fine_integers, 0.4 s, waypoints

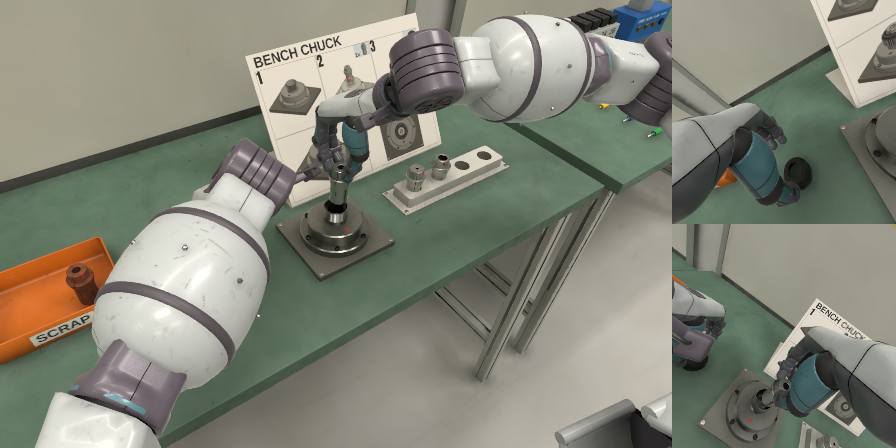R 708 254 172, 6 2 -100, 95 30 7, 19, tips 22 37 153, 31 75 154, 5 78 155. L 691 456 69, 1 0 -100, -92 -38 -1, 74, tips 21 -11 153, 30 -105 155, 6 -105 155. Camera 111 528 669, 66 -30 -69, -39 -92 3
70828,25404,17203,18410,24980,855,1857,2163,3746,15289,3087,7491,15414,518,7795,15465,69102,45573,6922,-26087,17428,-132,7350,2123,-1110,15295,3004,-10490,15469,551,-10511,15458

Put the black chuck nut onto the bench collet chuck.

71008,26095,14494,18923,24478,368,413,2319,6221,14489,2904,6129,14920,607,6881,15067,68660,45354,3201,-26176,17484,94,6453,2124,-1774,15294,3002,-10015,15469,553,-10004,15462
